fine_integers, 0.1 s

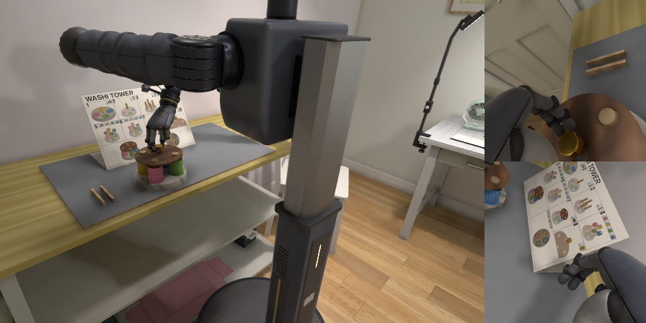R 495 -198 248, 0 0 -100, 52 86 0, 54, tips 15 12 125, 24 81 125, 7 82 126, -10 40 66, -22 40 59. L 381 189 134, 0 0 -100, 55 -84 0, 32, tips 15 -23 125, 24 -70 125, 7 -69 125, -10 -43 56, -22 -42 51. Base. Camera -490 569 550, 67 -59 -45, -64 -77 4
49451,-19763,24786,8421,30242,-16,5416,1507,1207,12458,2408,8064,12528,684,8181,12555,-1001,4044,6600,-2158,3960,5916,38081,18853,13396,30106,8944,37,3202,1513,-2275,12464,2389,-7008,12538,654,-6948,12527,-1024,-4331,5625,-2213,-4182,5118,0,0,0

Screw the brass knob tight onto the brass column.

49457,-19735,24799,8421,30243,-22,5441,1522,1211,12458,2407,8015,12530,680,8123,12555,-1002,4031,6569,-2139,3961,5928,38095,18869,13371,27571,14981,7,3339,1525,-2216,12467,2390,-6956,12543,653,-7072,12526,-1023,-4071,5984,-2116,-3932,5474,-11,1,-2
